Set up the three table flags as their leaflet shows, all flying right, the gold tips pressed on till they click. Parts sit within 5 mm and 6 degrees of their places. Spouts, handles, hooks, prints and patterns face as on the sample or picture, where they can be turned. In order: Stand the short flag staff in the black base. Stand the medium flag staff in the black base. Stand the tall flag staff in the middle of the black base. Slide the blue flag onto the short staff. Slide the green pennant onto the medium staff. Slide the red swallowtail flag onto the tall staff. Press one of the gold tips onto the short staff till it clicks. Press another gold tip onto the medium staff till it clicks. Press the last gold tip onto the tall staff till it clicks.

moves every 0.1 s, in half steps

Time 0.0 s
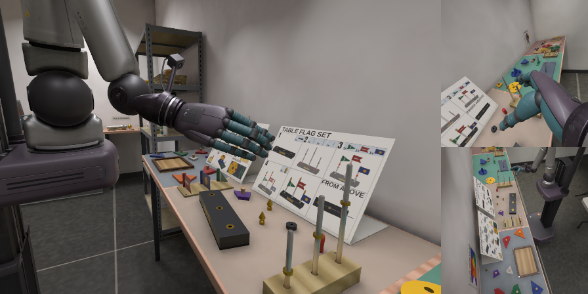C512 R511518357572554543557488419096t515488623i521606624m504606625r487607622l472604602e428414353

hold
Rm500498500
Ri498500500m500481499r500489501l500498501
Ri496500500m500456485r500458494l502476507
Ri495500500m502445462r502436467l506446496
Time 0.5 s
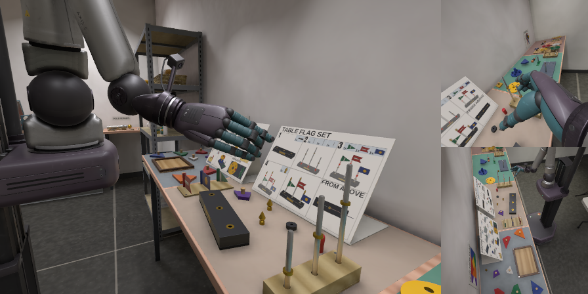C512 R511518357572554543557488419086t515488623i518605624m504573618r487578620l473590608e428414353

Rm502458456r503449447l507439468
Ri498500500m502482468r502476456l504462454
Rl502488463
Rm500499494l500500483
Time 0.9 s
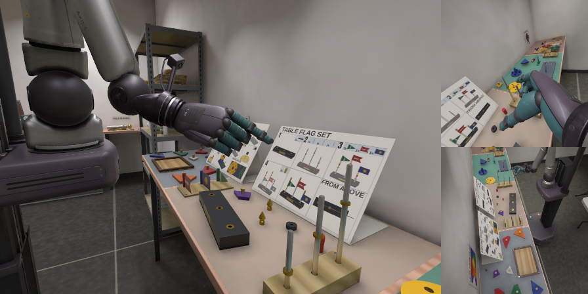C512 R511518357572554543557488419072t515488623i516605624m506544578r490539571l478539563e428414353

Rt500501500i500499500m500500496r500501495l501500494
R501504496t500511501i500489501
R500512490499500504500t500514501i500488501
R503524480499502506500t500515501i500485501
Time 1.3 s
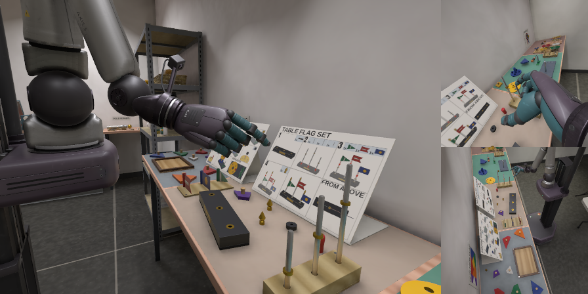C512 R511520356572555543557489419055t515499624i516594625m506544575r490540566l479539559e428415352

R505534470498502510500t500513500i500486500
R507546463497504512500t500513500i500487500
R509556455497504514500t500503500i500499500
R510562449496504516500t500514499i500488499m500500498r500500498l500501499
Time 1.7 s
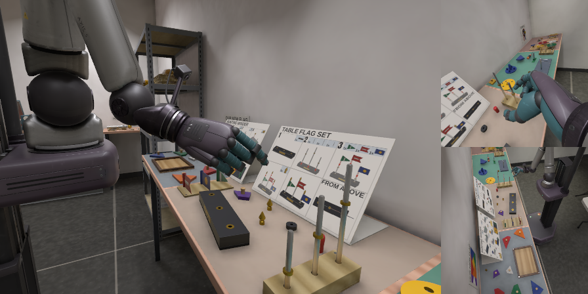C512 R512528349569561541556491418038t515511624i516583625m506544575r490540566l479539559e434418344

R511564447496504517500t500503500i500496500m500499500r500499500l500501500
R511566447496504517500t500503500r500500501
R511566447494504517500t500508499i500491499m501500500r501500500
R511566447494506517500t500501500i500501500m500501500r500501500l500499500
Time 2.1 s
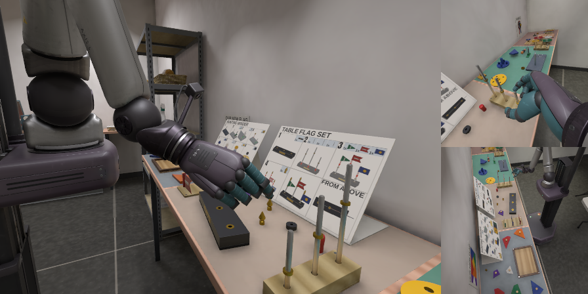C512 R514540340563568537555495417023t515520624i516572625m506543574r490540566l479540559e441424335

R511566447494506517500t500499500
R510566449496504517500
R510566449496504517500
R513562456496504516500m500499500
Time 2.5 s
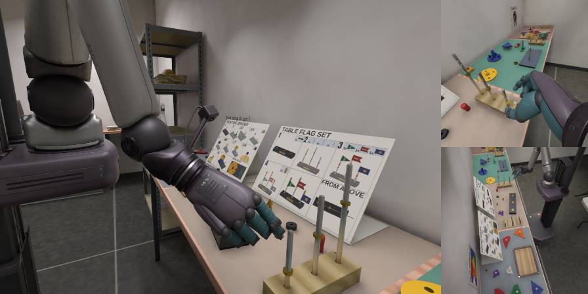C512 R516552331556575534553498415029t515516624i516577625m506544574r490541566l478539559e448430329

R520556468497504514500i499500500
R526548486498504510500
R533538502e543532494
R534528514e539526499
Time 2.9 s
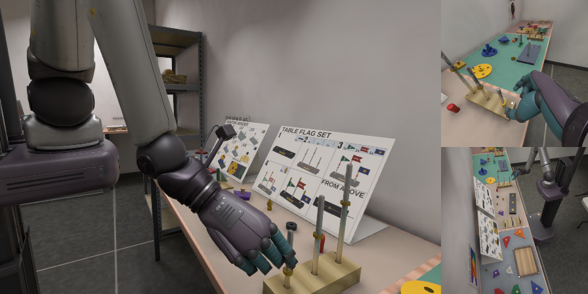C512 R520560328553578532552501414029t515516624i515577625m506543574r490541566l478539559e455436326

R533518518
R527512517
R521508513
R514504510
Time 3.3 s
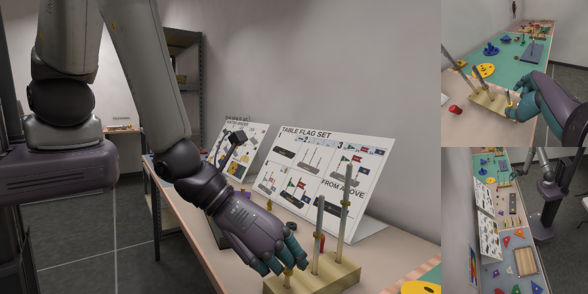C512 R525562331553579532552500414029t515516624i515577625m506543574r490541566l478539559e460439327

R507502506
hold
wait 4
R496498501
hold
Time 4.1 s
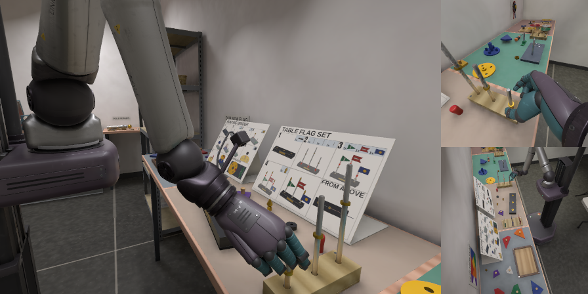C512 R526563331553579532552500414029t515516624i515577625m506543574r490541566l478539559e461440327

hold
hold
R503500503498498500500t500505500i500495500
R507500506
R507500506i500495500
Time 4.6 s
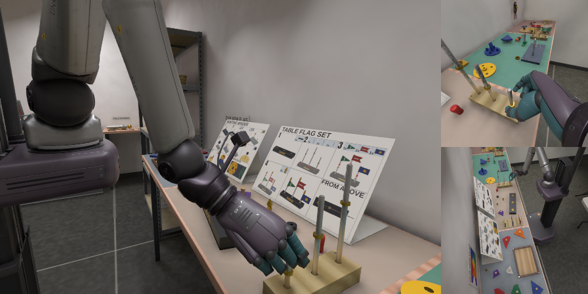C512 R527563331553579532552500415023t515520624i515574625m506543574r490541566l478539559e461440327

R503500505t500504500i500495500
Rt500504500
Ri500495500
Rt500504500i500495500
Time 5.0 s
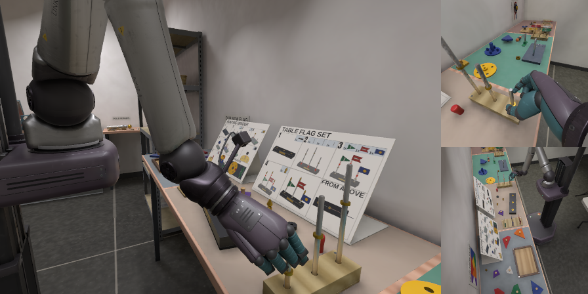C512 R527563332553579532552500415017t515524624i515569625m506543574r490541566l478539559e462440328

Rt500504500i500495500
Rt500504500i500495500
Rt499504500i500495500
Rt499504500i500495500
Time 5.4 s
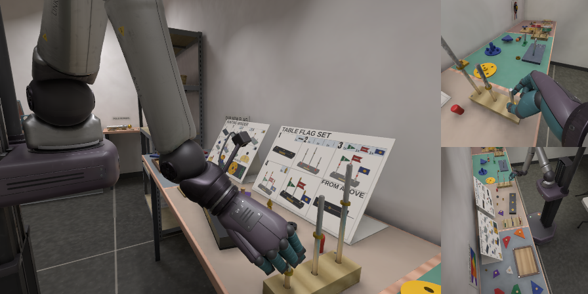C512 R527563332553579532552500415009t515529624i515563626m506543574r490541566l478539559e462440328

Rt500504500i501495500
Rt500504500i500495500
Rt500504500i500495500
Rt500504500i500495500
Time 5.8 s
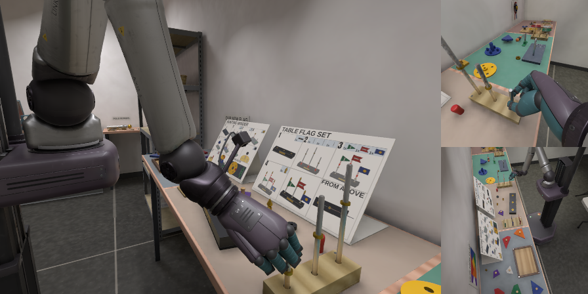C512 R527563332553579532552500415002t515533624i516557626m506543574r490541566l478539559e462440328

Rt500504500i501494500
Rt500501500i500497500
Rt500506498i501494497m500500499r500500499
Rt501511496i502490495m500500497r500500497l501501498
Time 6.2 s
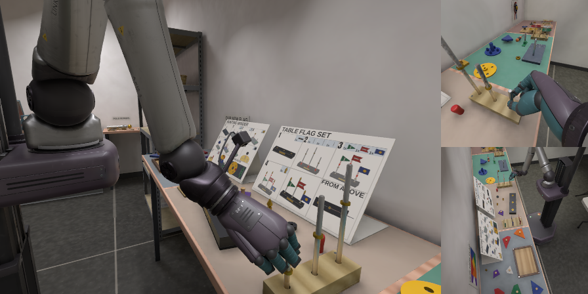C512 R527563332553579532552500415000t515534624i516555626m506543574r490541566l478539559e462440328

Rt501514495i502488494
Ri502488496m500500497r500500497l501501497
Ri502488496m500500497r500500497
Rt502512496m500500497l500500498
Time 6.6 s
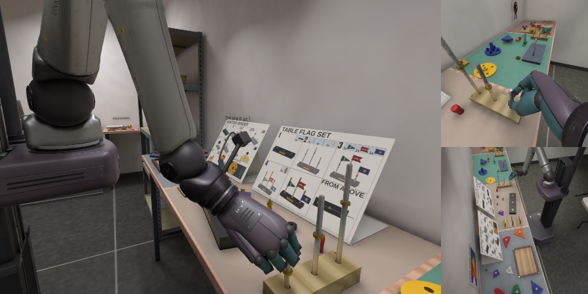C512 R527563332553579532552500415000t514536624i516555626m506543570r490541562l479540556e462440328

Ri502487495m500500497r500500497l500500498
hold
R498482500m500500497r500501497l500501498
R498462500
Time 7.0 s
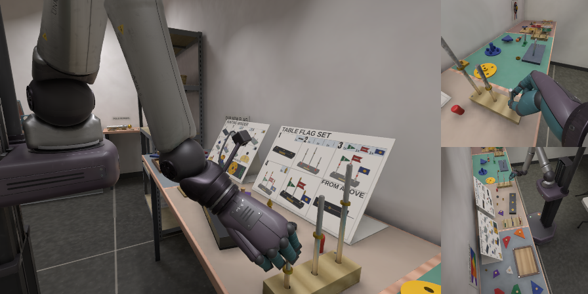C512 R527562332553579532552500415000t515536624i516555625m506544567r490541559l479540553e462439328

R498442501m500500497r500501497l500501498
R497430503
R493428513500496500500m500501498r500501498l500501498
R486434525500490500500
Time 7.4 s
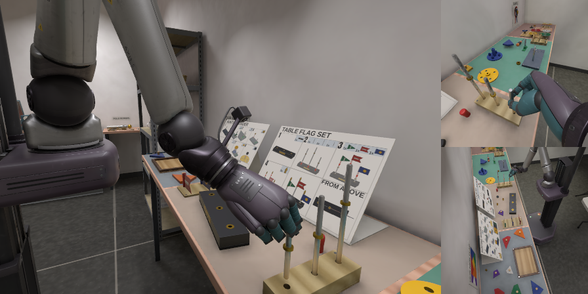C512 R526550333552579532553499415000t515536624i516555625m506544564r490542556l478542551e454431334

R477450546500478500500
R468470562500468500500
R465486578500458500500
R461494585500454500500
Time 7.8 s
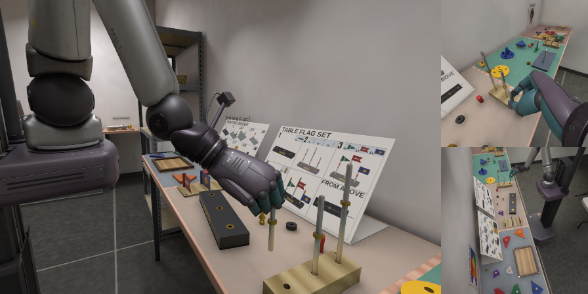C512 R521545344545579542568499427000t515536624i516555625m506545564r490542556l478542551e446425336

R459498591500454500500
R457500593500454500500
R459500593500454500500e483506475
R459502593502454500500e486508474
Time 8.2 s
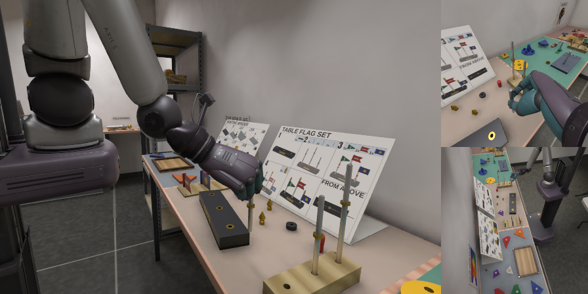C512 R514545361532579552586499448000t515536624i516555625m506545564r490542556l478542551e443425334

R459502591502454500500
R459504591502454500500
R464512580500458500500
R471524567500464500500
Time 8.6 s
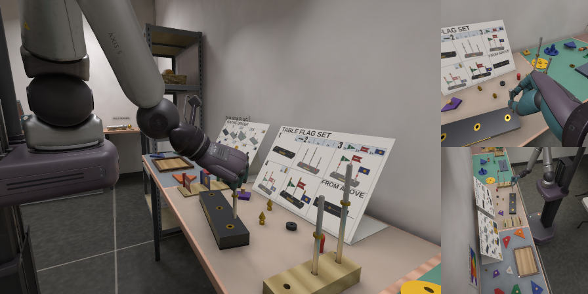C512 R507547376517579558596500472000t515536624i516555625m506545564r490542556l478542551e442427330

R481536545500476500500
R490542526
R493532511
hold
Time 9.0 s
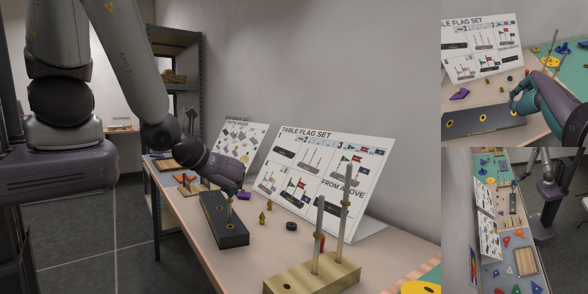C512 R505553380513579560598500480000t515536624i516555625m506545564r490542556l478542551e450433327

hold
hold
R500506500
R502510500
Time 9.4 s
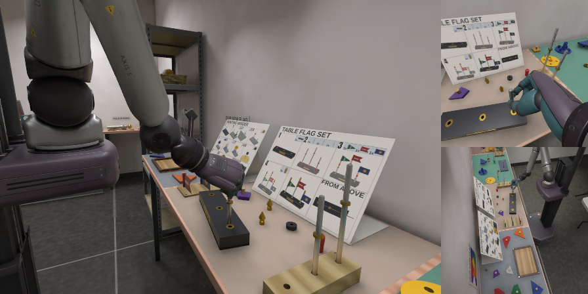C512 R505554380513579560598500480000t515536624i516555625m506545564r490542556l478542551e451433326

R502512500
R502512500
R500510500
R500508500
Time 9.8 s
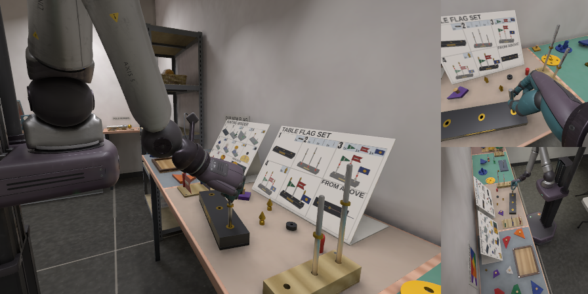C512 R506556380513579560598500480000t515536624i516555625m506545564r490542556l478542551e453435325

hold
R498502500
hold
R498500500
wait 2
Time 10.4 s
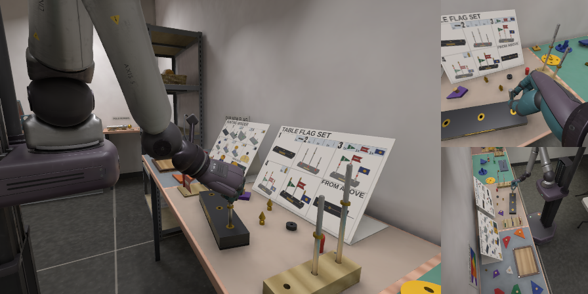C512 R506556380513579560598500480000t515536624i516555625m506545564r490542556l478542551e454436325

R498512500
R498524500502500499500
R498534500
R498532500
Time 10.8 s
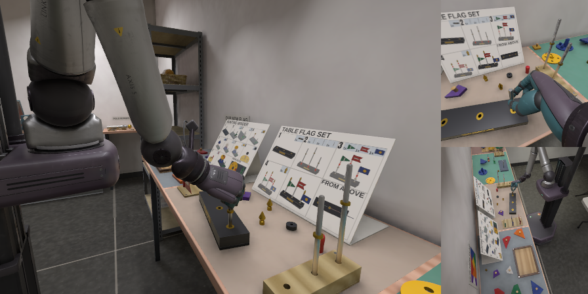C512 R506560380513578561598499480000t515536624i516555625m506545564r490542556l478542551e457440323

R498522500
hold
hold
hold
R498500501t502509498i502490497m500500499
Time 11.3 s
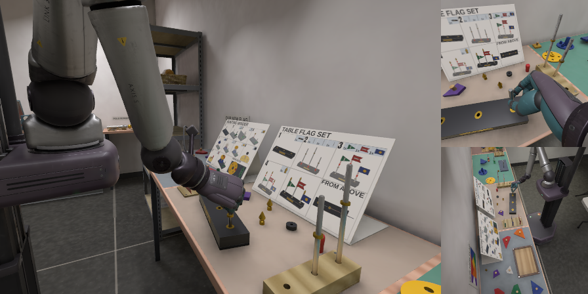C512 R506562380513578561598499480000t515536624i516555625m506545564r490542556l478542551e459443322

R498502501t501503499i501497499
Rt500499500i500501500m500500501
Rt499497500i499503500m500500501
Rt499495500i499505500
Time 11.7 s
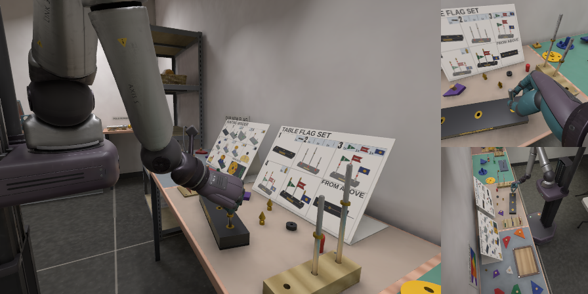C512 R505563380513578561598499480002t515534624i516557626m506545564r490542556l478542551e460443322

R499500498t500484500i499518499m500500502r500500503l500498504
R498494489t500489500i499516499m500497505r500499504l500499503
R495488478i499511500m500498505r500498507l501498506
R491482467i500502500m500500506l500500503
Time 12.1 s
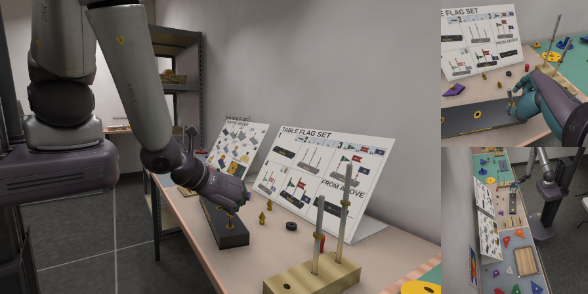C512 R505562379513578561598499480021t515521624i515573625m506542569r490541560l478540555e458443321

R489480460m500501505r499500504l500500503
R490484463m500501504r500500502l500500502
R492486471r500500502
R496492485r500500502
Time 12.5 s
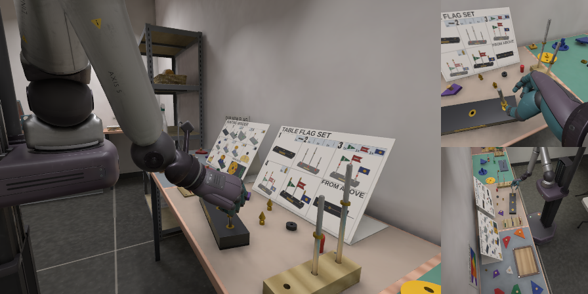C512 R504559372513578561598499480022t515521624i515572625m506544573r490540565l478540558e450440318

R498496493m500500501l501500501
Rr500500501
hold
Rl500499501
hold
R504496491500504500500
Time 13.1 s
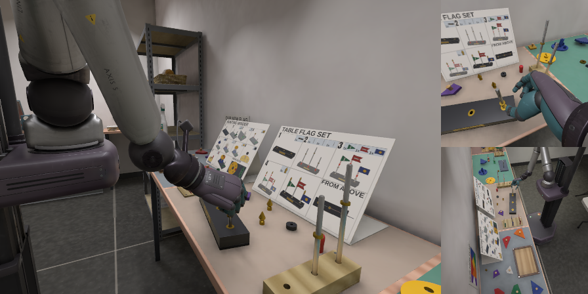C512 R504559372513578561598499480022t515521624i515572625m506543574r490540566l479539560e449439317

R516492477500514500500
R531488456500524500500
R546482437500536500500
R556480423500542500500
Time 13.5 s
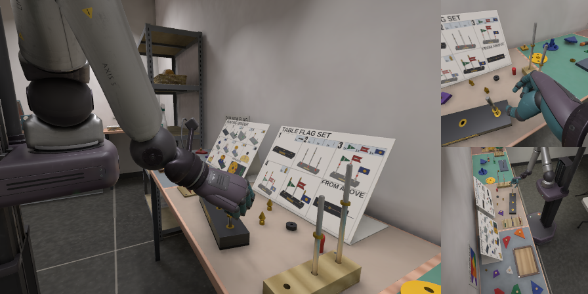C512 R508557365520578559595500468022t515521624i515572625m506543574r490540566l479539560e448437319

R559478416500546500500
R560476414500546498500
R560476414500548498500
R562476414500548500500
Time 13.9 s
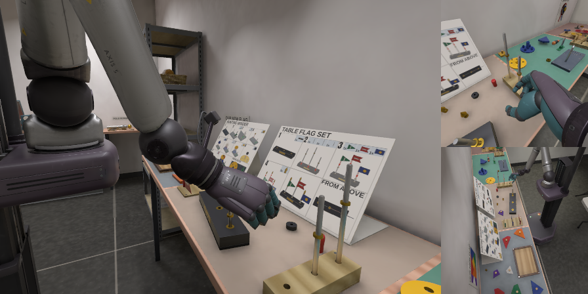C512 R519553350536578551582500443022t515521624i515572625m506543574r490540566l479539560e448434324

R561476416500548500500
R563482427500544500500
R563490445500538498500
R562502474500528500500
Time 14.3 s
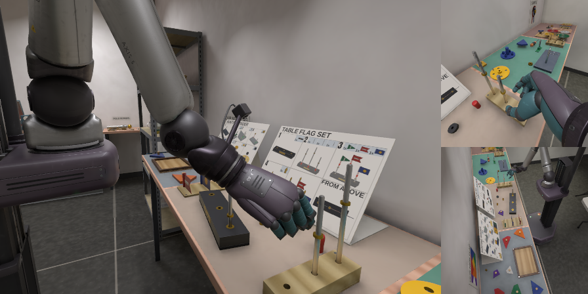C512 R531550336548578541565500424022t515521624i515572625m506543574r490540566l479539560e452432330

R557514501500516500500
R551518520
R543516527
R530510522
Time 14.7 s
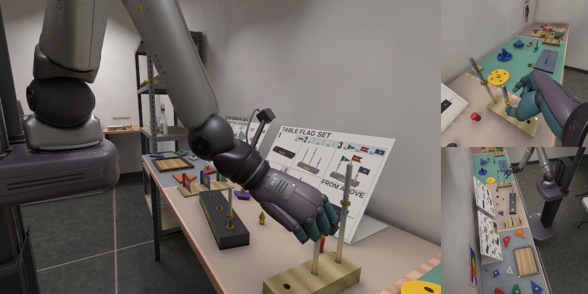C512 R540553337551578538559500420022t515521624i515572625m506543574r490540566l479539560e461435335

R515504514
R505500505
hold
hold
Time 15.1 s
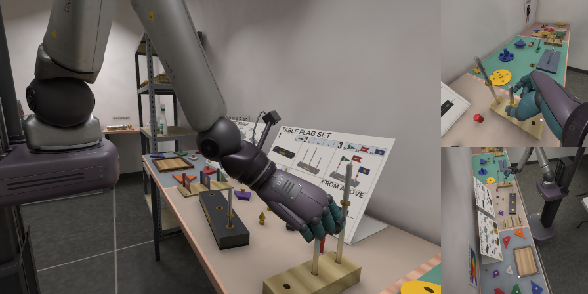C512 R543554339551578537559500420022t515521624i515572625m506543574r490540566l479539560e463435336

R498500501t500505500i500496500
R498502501
hold
Rt500504500i500496500
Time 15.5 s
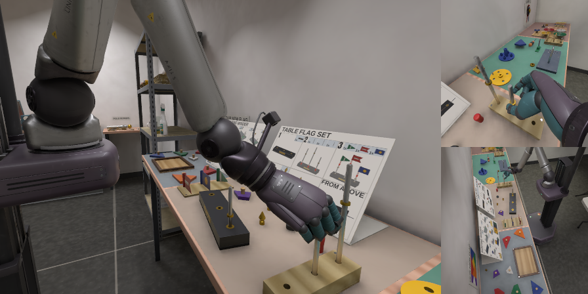C512 R543554339551578537559500420015t515526624i515569625m506543574r490540566l479539560e463436336

hold
Rt500503500i500496500
Rt500504500i500496500
Ri500496500
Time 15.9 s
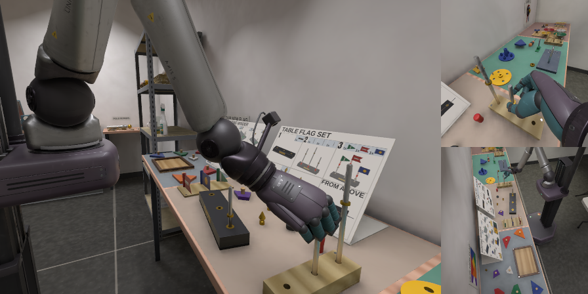C512 R543554339551578537559500420009t515530624i516564625m506543574r490540566l479539560e463436336

Rt500504500i500496500
Rt500504500i500496500
Rt500504500i500496500
Rt500504500i500496500
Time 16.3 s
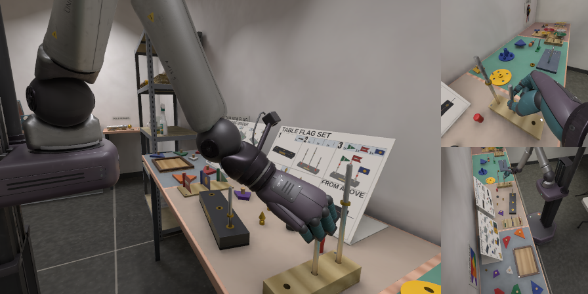C512 R543554339551578537559500420002t515534624i516559625m506543574r490540566l479539560e463436336

Rt500504500i501495500
Rt500504500i501495500
Rt500502499i500497499
Rt501507497i501493497m500500498r500500498l500501498
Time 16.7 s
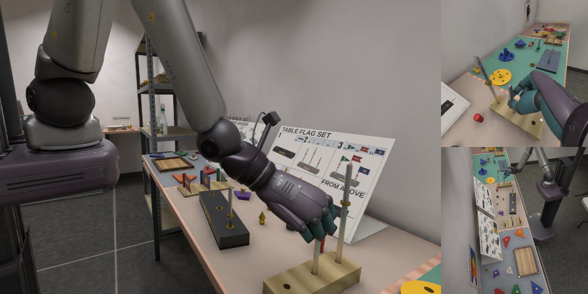C512 R543554339551578537559500420000t515535625i516557626m506543574r490540566l479539560e463436336

R498488500t501512495i502489495m500500497r500500497l501500497
R498468500t501513496i502489496m500500497l501500497
R498446501m500500497r500500497l501501497
R498430501m500500497r500500497l501500497
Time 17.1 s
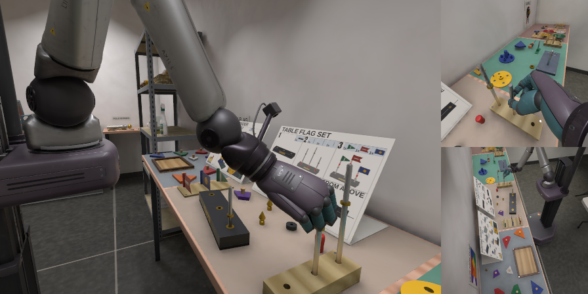C512 R543549339551578537559500420000t515537624i516557625m506544571r490540562l479540556e460433338

R493426511500498500500i502488496m500500497r500500497l500500498
R486428525500492500500t502511496m500500497r500500497l500500498
R471444551500482500500
R455464577500470500500m500500497r500501497l500501498
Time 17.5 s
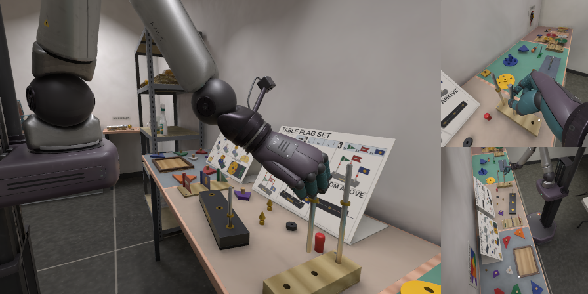C512 R540538345548578540564500423000t515537624i517557625m506544567r490540559l479540553e451425343

R443482599500460500500
R438494613500456500500m500500497l500501498
R436498618500454500500m500500497r499501498
R436500620502454500500e478498480
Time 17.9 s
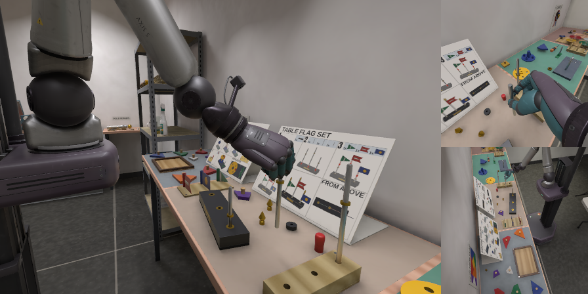C512 R529536364536578551581500442000t515537624i517557625m507544564r490541557l478541551e445422342

R434500620502454500500
R434500620502454500500m500501499r500502499l500501500
R434500620500454500500
R436500620500454498500
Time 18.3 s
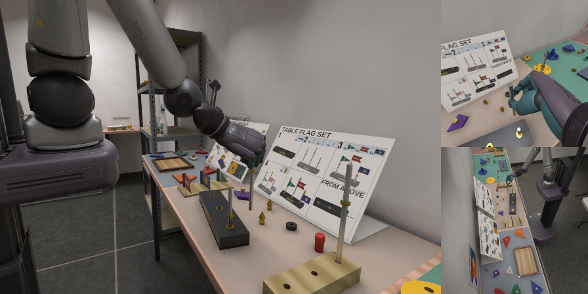C512 R518536385521578559594500466000t515537624i517557625m507545562r490543556l478542551e442422341

R436500620500454498500
R436500620502454500500
R435500622502454500500
R435500622502454500500
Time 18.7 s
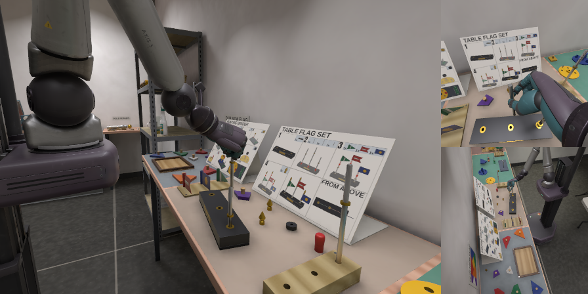C512 R507537407505578563600500493000t515537624i517557625m507545562r490543556l478542551e445422342

R435500622500454500500
R436500620500454500500
R441508607500458500500
R452520587500464500500
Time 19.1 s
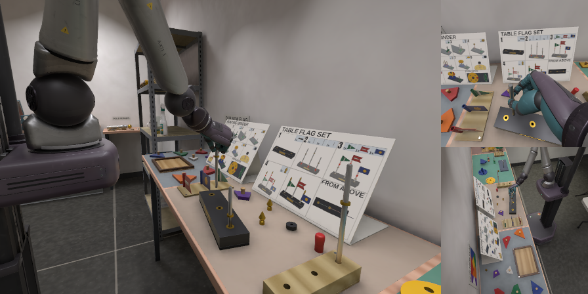C512 R496537427488578561598500519000t515537624i517557625m507545562r490543556l478542551e452424346

R467534562500476500500
R481540535
R490536516
R495522503500498500500
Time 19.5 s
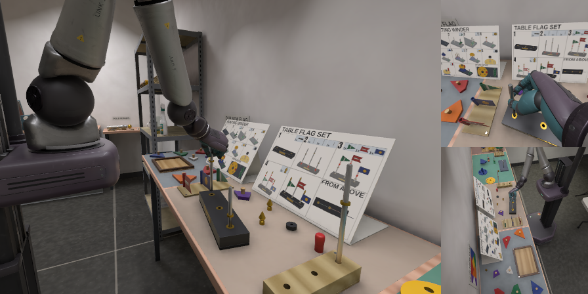C512 R493544433483578560596500527000t515537624i517557625m507545562r490543556l478542551e462429350

hold
hold
hold
R498498500
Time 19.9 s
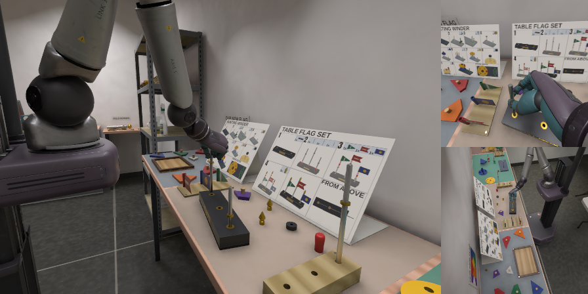C512 R492545433483578560596500527000t515537624i517557625m507545562r490543556l478542551e464430350

Rt503511496
R500502502
R501508502
R502510500
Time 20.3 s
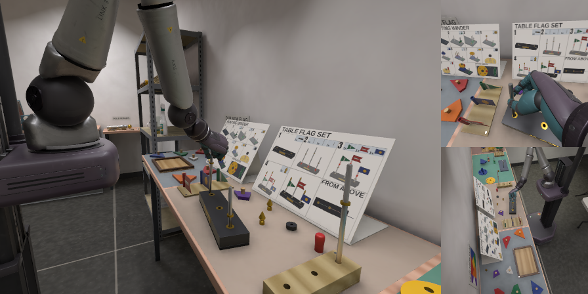C512 R493545433483578560596500527000t516537624i517557625m507545562r490543556l478542551e464430351

R500510500
R498508500
R498508500
hold
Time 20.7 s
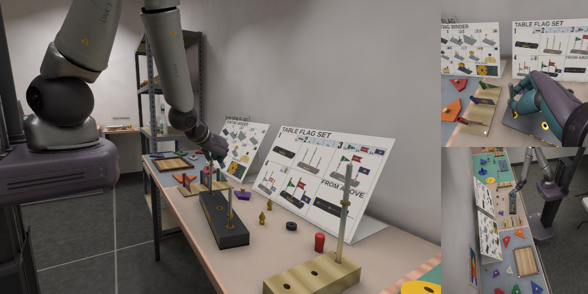C512 R493547434483578560596500527000t517537624i517557625m507545562r490543556l478542551e466432351

hold
hold
R499494498
R498486500
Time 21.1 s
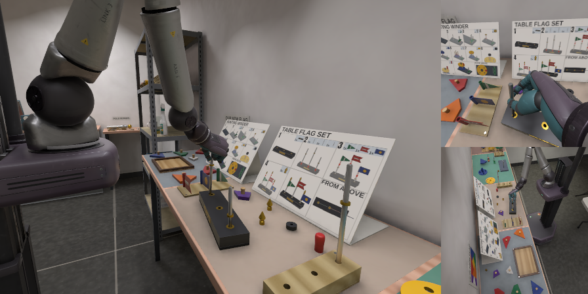C512 R493547433483578560596500527000t517537624i517557625m507545562r490543556l478542551e466432351

R498486500
hold
hold
Rt500510497
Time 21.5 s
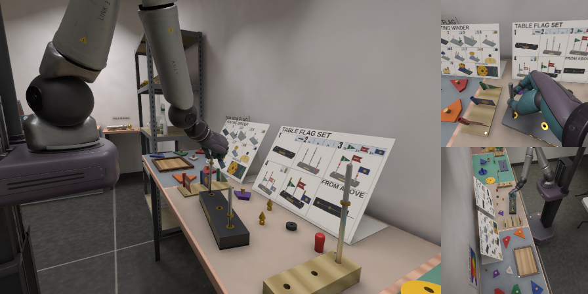C512 R493545434483578560596500527000t517537624i517557625m507545562r490543556l478542551e465431351

hold
hold
R495498497504500493500
R493498494506500485500
